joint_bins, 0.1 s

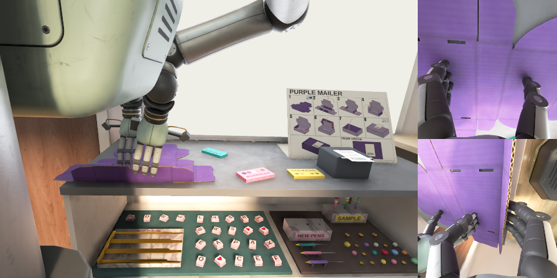R joints 91 24 -115 122 -54 -31 -3, 441 -21 783, 31 24 -92, -95 -2 -32, 59, tips 0 -37 145, 23 39 147, 0 39 147, -23 39 147. L joints 87 9 -113 70 -67 6 -27, 578 58 737, -2 0 -100, 100 1 -2, 126, tips 0 77 144, 23 -75 146, 0 -75 146, -23 -74 146. Torso joints 671. Base. Camera -163 -166 1029, 96 -4 -28, -4 -100 4

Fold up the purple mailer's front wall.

130 128 126 122 133 136 121 86 128 128 128 128 128 128 128 128 128 128 126 128 128 128 128 129 128 128 128 255 128 128 128 128 128 128 128 128 128 128 128 128 127 128 128 128
